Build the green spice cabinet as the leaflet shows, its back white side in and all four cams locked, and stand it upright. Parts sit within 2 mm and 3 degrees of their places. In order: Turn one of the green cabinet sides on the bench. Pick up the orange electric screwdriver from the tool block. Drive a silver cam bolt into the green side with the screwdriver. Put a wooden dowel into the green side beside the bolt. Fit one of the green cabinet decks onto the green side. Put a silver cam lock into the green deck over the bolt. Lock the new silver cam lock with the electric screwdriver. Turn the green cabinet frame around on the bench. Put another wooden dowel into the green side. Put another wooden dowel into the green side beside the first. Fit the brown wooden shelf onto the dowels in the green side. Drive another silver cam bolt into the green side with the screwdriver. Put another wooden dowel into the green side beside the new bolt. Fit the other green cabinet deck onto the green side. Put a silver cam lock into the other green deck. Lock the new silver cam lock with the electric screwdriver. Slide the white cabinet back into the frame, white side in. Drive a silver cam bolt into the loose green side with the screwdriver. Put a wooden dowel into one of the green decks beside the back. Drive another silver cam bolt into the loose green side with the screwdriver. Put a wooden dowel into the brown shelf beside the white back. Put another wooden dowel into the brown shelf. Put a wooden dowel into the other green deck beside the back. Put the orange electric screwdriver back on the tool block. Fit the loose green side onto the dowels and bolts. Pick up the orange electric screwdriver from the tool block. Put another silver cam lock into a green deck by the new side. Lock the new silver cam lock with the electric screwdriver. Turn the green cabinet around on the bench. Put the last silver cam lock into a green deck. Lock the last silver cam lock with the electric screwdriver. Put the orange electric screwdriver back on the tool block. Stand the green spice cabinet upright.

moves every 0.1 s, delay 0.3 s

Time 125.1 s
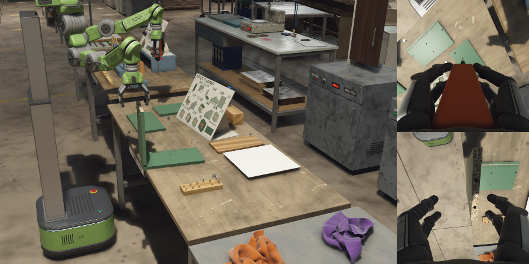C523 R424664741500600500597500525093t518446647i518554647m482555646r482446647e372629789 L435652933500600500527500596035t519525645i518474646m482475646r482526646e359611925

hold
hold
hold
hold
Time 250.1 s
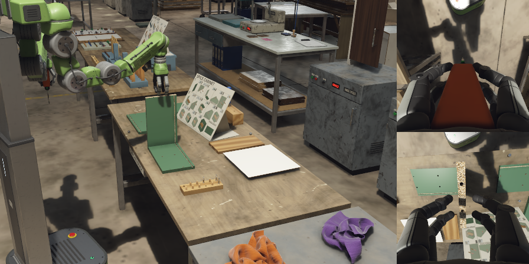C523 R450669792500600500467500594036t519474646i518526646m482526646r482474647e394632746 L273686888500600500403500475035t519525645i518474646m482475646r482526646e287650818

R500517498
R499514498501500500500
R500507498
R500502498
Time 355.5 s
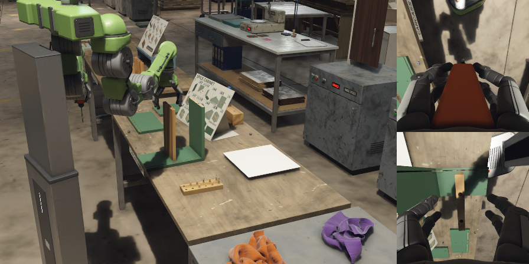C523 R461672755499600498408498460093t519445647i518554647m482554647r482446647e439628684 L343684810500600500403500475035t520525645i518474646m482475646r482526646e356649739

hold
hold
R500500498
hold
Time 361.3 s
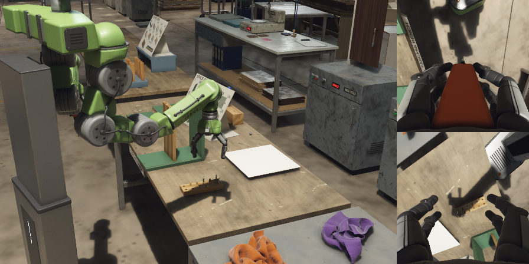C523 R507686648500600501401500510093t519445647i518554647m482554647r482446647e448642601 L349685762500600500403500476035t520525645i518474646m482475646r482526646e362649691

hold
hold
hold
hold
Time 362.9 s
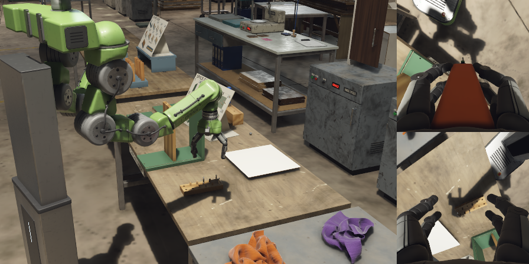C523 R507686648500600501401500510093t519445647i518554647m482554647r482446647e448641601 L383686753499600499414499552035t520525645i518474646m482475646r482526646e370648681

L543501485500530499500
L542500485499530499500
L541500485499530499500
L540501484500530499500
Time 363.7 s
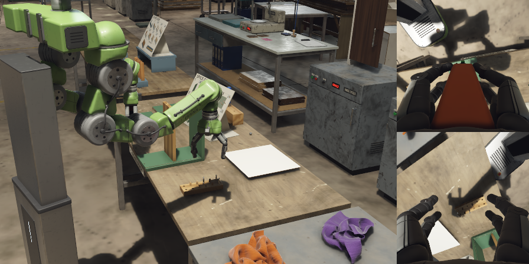C523 R507686648500600501401500510093t519445647i518554647m482554647r482446647e448641601 L421689740498600499491501600035t520525645i518474646m482475646r482526646e378646680

L534500482499527499500
L531500483500525499500
L527500484500523499500
L524499485500521499500
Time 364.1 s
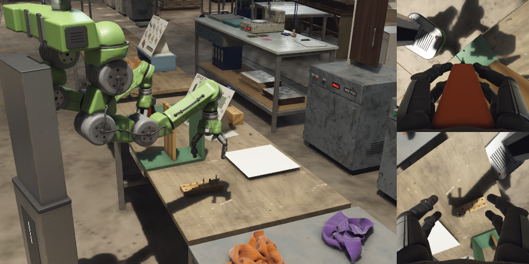C523 R507686648500600501401500510093t519445647i518554647m482554647r482446647e448641601 L438690733497600499535502594035t520525645i518474646m482475646r482526646e384645681

L522499486499519499500
L521500487499519499500
L521500486500518499500
L521500485500518499500
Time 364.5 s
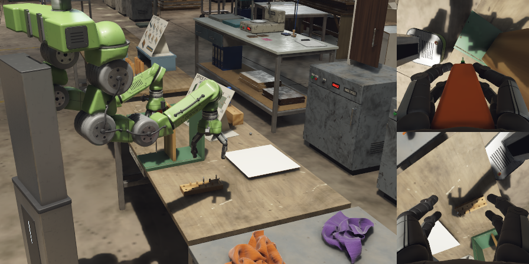C523 R507686648500600501401500510093t519445647i518554647m482554647r482446647e448641601 L450690726497600499565502576035t520525645i518474646m482475646r482526646e390644681

L521499485500520499500
L522500484500521499500
L524500482500522499500t499469486i501543479m501543477r501457477
L526500480499524499500i501543479m501543477r501457477
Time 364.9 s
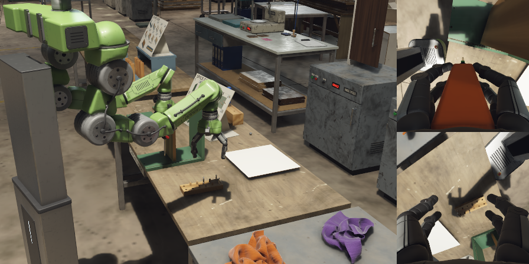C523 R507686648500600501401500510093t519445647i518554647m482554647r482446647e448641601 L460691720498600499584503554035t520525645i518474646m482475646r482526646e395642681

L527500478499525499500i501543479m501543477r501457477
L528500478500526499500i501543478m501543476r501457477
L528500476500528499500
L529500474499529499500
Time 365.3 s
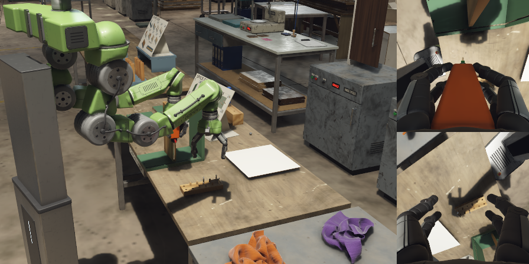C523 R507686648500600501401500510093t519445647i518554647m482554647r482446647e448641601 L471692712498600499598502522035t519525645i518474646m482475646r482526646e402641680

L530500474499530498500
L530500474499530498500
L528500475499528499500
L525500476500526499500
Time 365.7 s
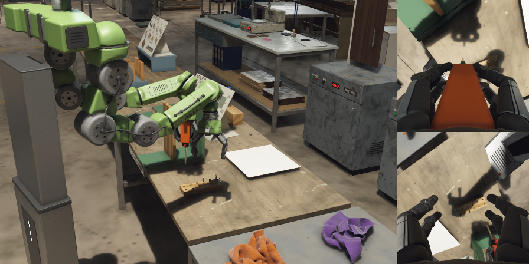C523 R507686648500600501401500510093t519445647i518554647m482554647r482446647e448641601 L484693701498600499598502479035t519525645i518474646m482475646r482526646e411638678

L522500479500523498500
L519499482499520498500
L513499488499514499500
L507498493500508499500
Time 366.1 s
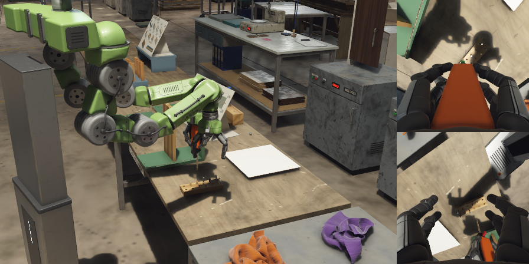C523 R507686647500600501401500510093t519445647i518554647m482554647r482446647e448641601 L497694690498600499580501440035t519525645i518474646m482475646r482526646e421633675

L502498497500504499500
L499498499
hold
hold
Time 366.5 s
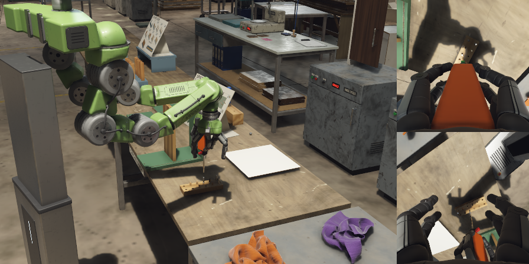C523 R507686647500600501401499510093t519445647i518554647m482554647r482446647e448641601 L503694685499600499568500426035t519525645i518474646m482475646r482526646e427630673

hold
hold
L498498501
hold
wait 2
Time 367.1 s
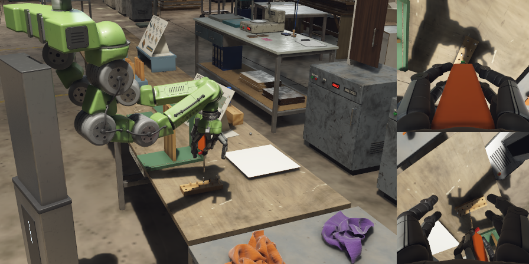C523 R507686647500600501401499510093t519445647i518554647m482554647r482446647e448641601 L503694685499600499567500426035t519525645i518474646m482475646r482526646e427631673

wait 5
R497498501
hold
hold
hold
L498504501
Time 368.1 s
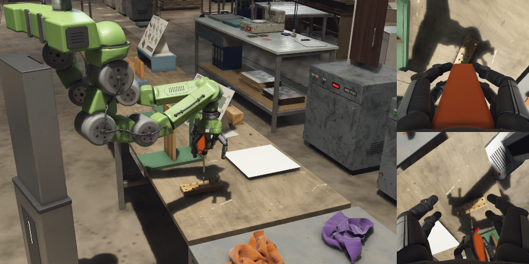C523 R507685648500600501401499510093t519445647i518554647m482554647r482446647e448641601 L503694685499600499567500426035t519525645i518474646m482475646r482526646e426631673

L498509502
L498511502500500501500
L498509502
L498505502
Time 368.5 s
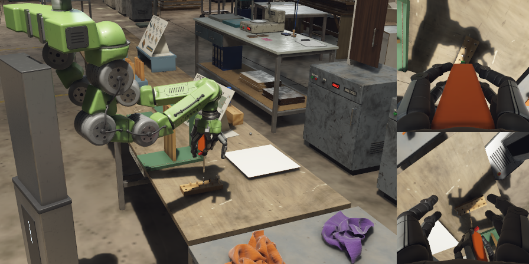C523 R507685648500600501401499510093t519445647i518554647m482554647r482446647e448641601 L502696686499600499567500426035t519525645i518474646m482475646r482526646e426631673

R498499500
L499498500
hold
hold
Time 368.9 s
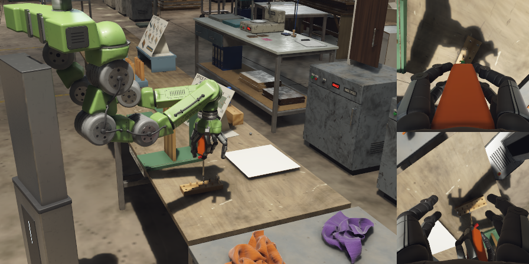C523 R507685648500600501401499510093t519445647i518554647m482554647r482446647e448641601 L502700687498600499567501426035t519525645i518474646m482475646r482526646e427632674

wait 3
L498499499
hold
L499499499
hold
hold
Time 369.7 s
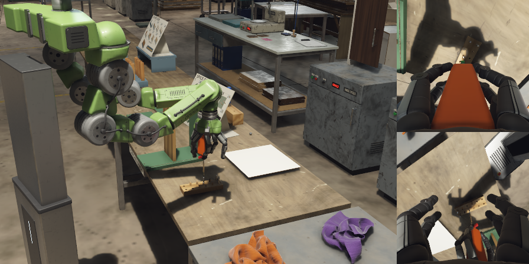C523 R507685648500600501401499510093t519445647i518554647m482554647r482446647e448641601 L502700686498600499567501426035t519525645i518474646m482475646r482526646e427632674

hold
hold
L498500500
L498501500
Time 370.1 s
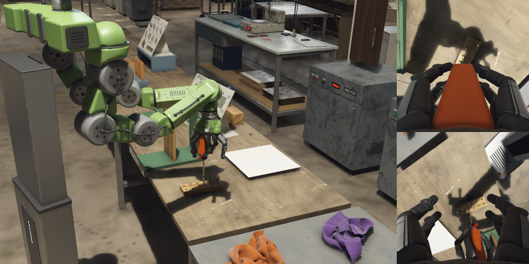C523 R507685648500600501401499510093t519445647i518554647m482554647r482446647e448641601 L503700686498600499567501426035t519525645i518474646m482475646r482526646e427632674

hold
hold
L498500500
L498501500
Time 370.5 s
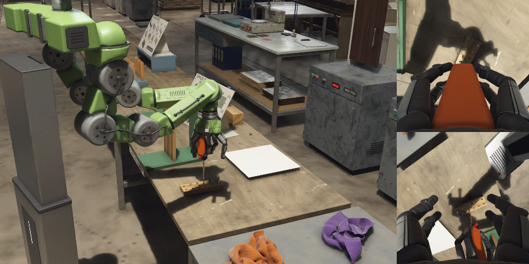C523 R507685648500600501401499510093t519445647i518554647m482554647r482446647e448641601 L502701686498600499567501426035t519525645i518474646m482475646r482526646e427633674

hold
hold
L498502500
hold
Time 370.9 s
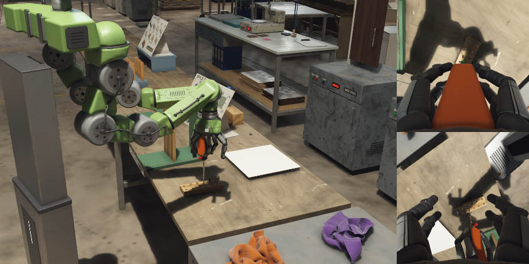C523 R507685648500600501401500510093t519445647i518554647m482554647r482446647e448641601 L503701686498600499567500426035t519525645i518474646m482475646r482526646e427633674

L498501500
hold
hold
hold
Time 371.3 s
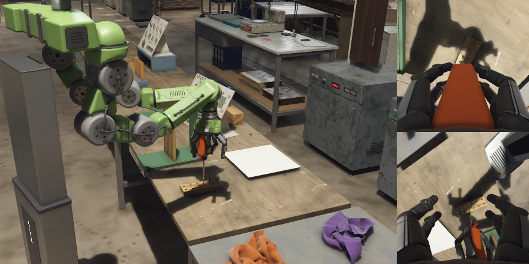C523 R507685648500600501401500510093t519445647i518554647m482554647r482446647e448641601 L503701686498600499567500426035t519525645i518474646m482475646r482526646e427633674

hold
hold
hold
L498498500
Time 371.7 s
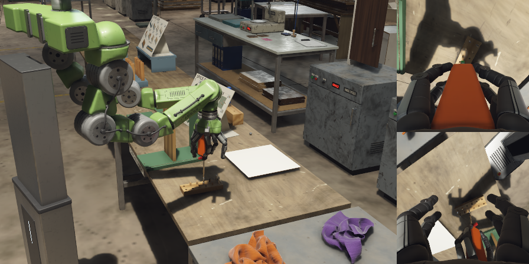C523 R507685648500600501401499510093t519445647i518554647m482554647r482446647e448641601 L503701686498600499567500426035t519525645i518474646m482475646r482526646e427633674

L498494500
L499490500
L499486500
L498481499499500500500
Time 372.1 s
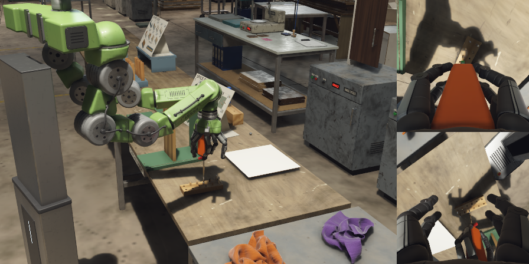C523 R507685648500600501401500510093t519445647i518554647m482554647r482446647e448641601 L502701686498600499567501426035t519525645i518474646m482475646r482526646e427633674

L498477499
L499479500
L498485500
L498492500
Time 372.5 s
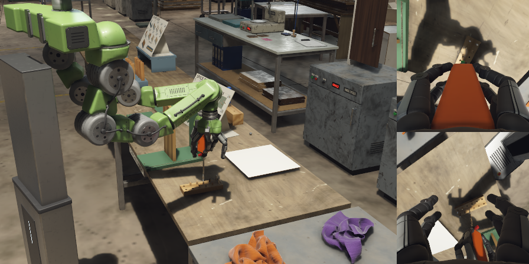C523 R507685648500600501401499510093t519445647i518554647m482554647r482446647e448641601 L502696686498600498567500426035t519525645i518474646m482475646r482526646e427631674

hold
L499498500
hold
hold
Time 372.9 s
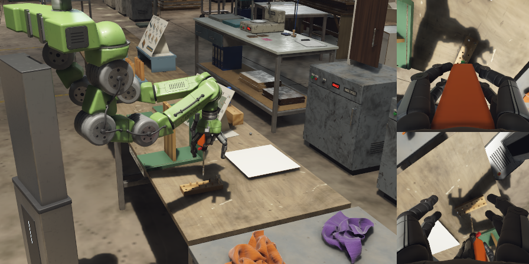C523 R507685648500600501401499510093t519445647i518554647m482554647r482446647e448641601 L502690686498600498567500426035t519525645i518474646m482475646r482526646e427628674

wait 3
Rt500499500i500501500m500501500r500498500
Rt500494501i500506501m500506501r500494501
Rt500487501i500513501m500513501r500487501
Rt500484500i500517500m500516500r500484500
Rt500490500i500513499m500513499r500487499
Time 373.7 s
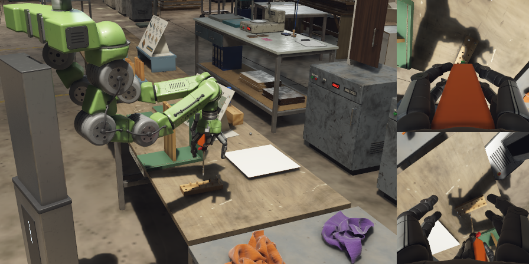C523 R507685648500600501401499510093t519445647i518554647m482555647r482446647e448641601 L502690686498600498567500426035t519525645i518474646m482475646r482526646e427628674

Rt500493499i500507499
hold
hold
hold
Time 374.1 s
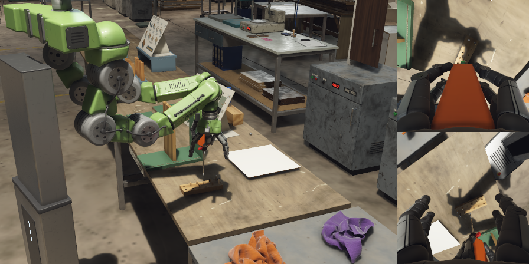C523 R507685648500600501401499510126t519429647i518571647m482571647r482429647e448641601 L502690686498600498567500426035t519525645i518474646m482475646r482526646e427628674

R496504504500496500500t500508500i500494500m500494500r500505500 L497493503500499500500
R492511510500490500500t500513500i500489500m500489500r500511500 L496486507501497499500
R486522518500482500500t500512500i500489500m500489500r500511500 L494476514501493499500
R481531526500474499500t500509500i500489500m500490500r500511500 L492467520500490500500
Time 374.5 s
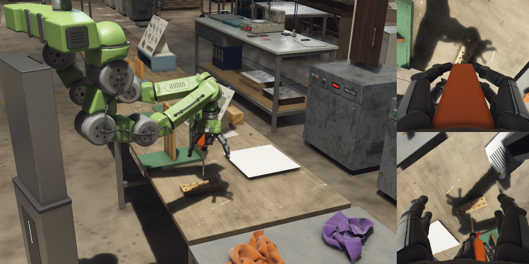C523 R507685648500600501401499510126t519426646i518574647m482574647r482426647e448641601 L502690686498600498567500426035t519525645i518474646m482475646r482526646e427628674

R478534530500471499500t500506500i500489500m500489500r500511500 L490460525500488500500
R478535530501470499500t500504500i500489500m500489500r500511500 L490455528501487500500
R479535529501471499500t500504500i500489500m500490500r500511500 L489454528501487500500
R480534528501472500500t500506500i500489498m500489499r500511499 L490454527501487500500
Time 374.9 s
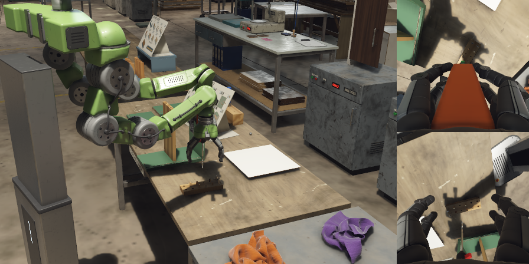C523 R502695655499600500401499484105t519440647i518561647m482561647r482439647e447645603 L501681692499600499574500433035t519525645i518474646m482475646r482526646e426625676

R482530526501474500500t500507500i500489494m500489495r500511495 L491457525501488500500e501478513
R484526523501477499500t500508500i500488489m500489491r500511490 L492462522501489500500e502481512
R485524519501480499500t500509498i500488486m500488485r500512485 L493472516501492500500
R486522518501481500500t500509494i500489489m500489488r500511488 L495481509500495500500
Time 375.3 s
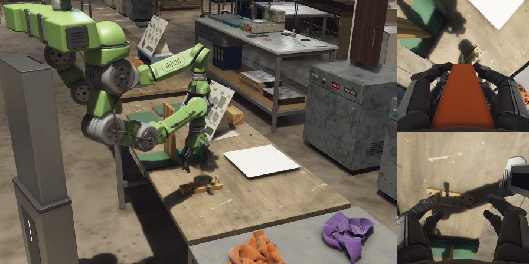C523 R493711668499600499418499443085t519446647i518547647m482549647r482452647e446650608 L497662704500600500586500449035t519525645i518474646m482475646r482526646e424615681

R487520517501482500500t500509491i500490494m500489493r500510493 L497491503
R489518515501484500500t500509488i500490498m500490498r500510498
R492513511501488500500t500511489i500488499m500489499r500512499 L499498499
R494508507501493500500t500509493i500495500m500494500r500505500
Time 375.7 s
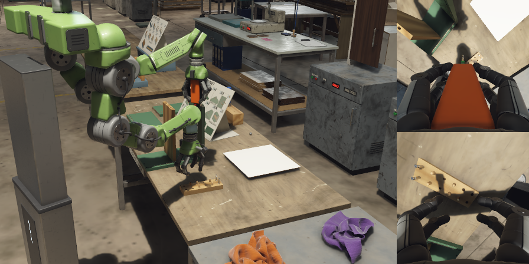C523 R487722678500600499440499420058t519458645i518531632m482532633r482468633e445653613 L494650712501600500592500460035t519525645i518474646m482475646r482526646e424609685

Rt500508497i500495500m500495500r500505500
Rt500507499m500496500r500503500
R499499499t500506500
Rt500505500
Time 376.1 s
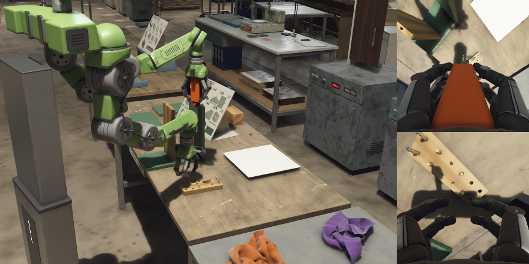C523 R484728683499600500456500410033t519471631i518520630m482521631r482480630e446654617 L495649712500600500592500460035t519525645i518474646m482475646r482526646e425608685

Rt500505500
Rt500502500
R500499499t500502498i500495498m500495498r500505498
Rt500502500i500499500m500501500r500500501 L499498498
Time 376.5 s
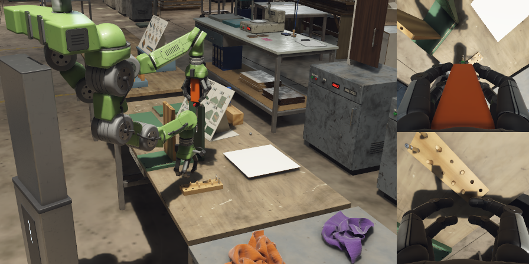C523 R483729683499600500456500410023t519478631i518517630m482517631r482483630e446654617 L494649712500600500592500460035t519525645i518474646m482475646r482526646e425608685

R500499499t500503499i500497499m500497499r500503499
Rt500501501i500502501m500502501r500498501
hold
hold
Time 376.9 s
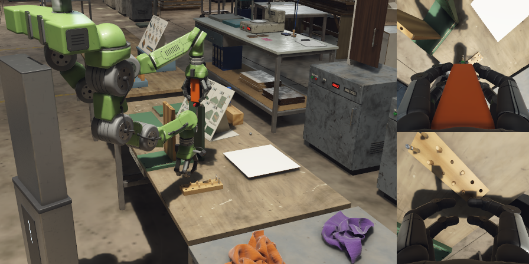C523 R484729683499600500456500410018t519482630i518515629m482515630r482485630e446654617 L495649712500600500592500460035t519525645i518474646m482475646r482526646e425608685

hold
hold
hold
R499509498500499499500
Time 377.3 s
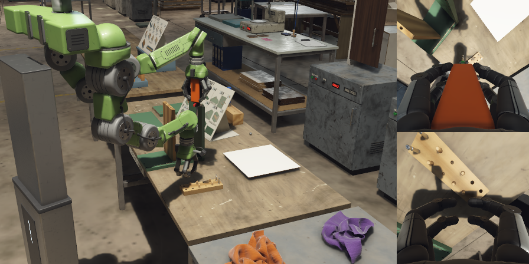C523 R484729683499600500456500410018t519483631i518517630m482516631r482483630e446654617 L495649711500600500592500460035t519525645i518474646m482475646r482526646e425608685

R500518497
R499520497e502501503
R499517498
R499514499
R499511499 L498499499
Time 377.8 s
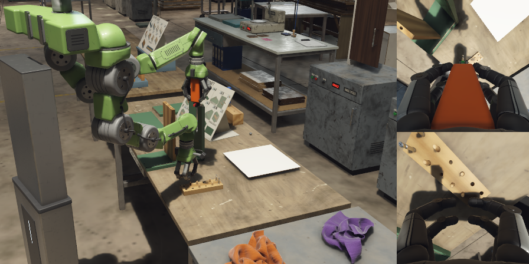C523 R484733683500600500457500410018t519483631i518517630m482516631r482483630e446655617 L495649711500600500592500460035t519525645i518474646m482475646r482526646e425608685

R499506499
R499501499500500499500
hold
hold
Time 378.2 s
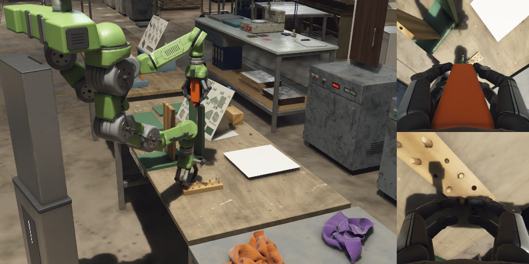C523 R484740683500600500457500410018t519483631i518517630m482516631r482483630e447656618 L495649712500600500592500460035t519525645i518474646m482475646r482526646e425608685

hold
hold
hold
Rt500506500i500495500m500495500r500505500
hold
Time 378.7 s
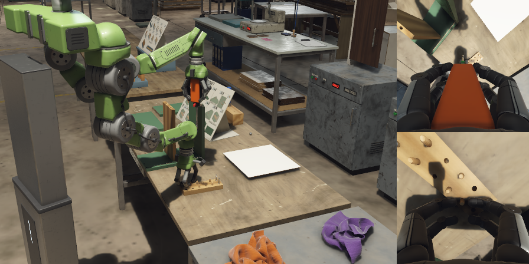C523 R484740683501600500457500410018t519483631i518517630m482516631r482483630e446656618 L495649711500600500592500460035t519525645i518474646m482475646r482526646e425608685

Ri500495500m500495500r500505500
Rt500503500i500495500m500495500r500505500
Rt500503500i500495500m500495500r500505500
Rt500503500i500495500m500495500r500505500
Rt500498500i500501500m500495500r500505500
